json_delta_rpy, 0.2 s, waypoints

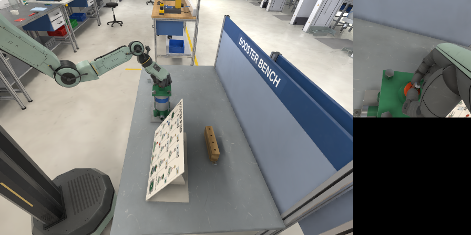R 759 -59 225, 14 17 -98, 59 -80 -6, 0, tips 23 42 125, 25 70 126, 8 53 86, -13 48 76. Base. Camera 317 -859 808, 42 60 -68, 84 -54 4

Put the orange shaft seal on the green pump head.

{"arm": {"position": {"x": -0.9, "y": 1.3, "z": -3.5}, "rotation": {"roll": 0.3, "pitch": 0.7, "yaw": 0.0}, "grip": 0.03, "thumb": {"thumb_x": 0.0, "thumb_y": -2.0, "thumb_z": 1.1}, "index": {"index_x": 0.0, "index_y": 1.8, "index_z": 1.3}, "middle": {"middle_x": 0.0, "middle_y": 0.1, "middle_z": 0.4}, "ring": {"ring_x": 0.0, "ring_y": 0.0, "ring_z": 0.3}}, "base": {"forward": 0.1, "left": 0.0, "turn_left": 0.0}}
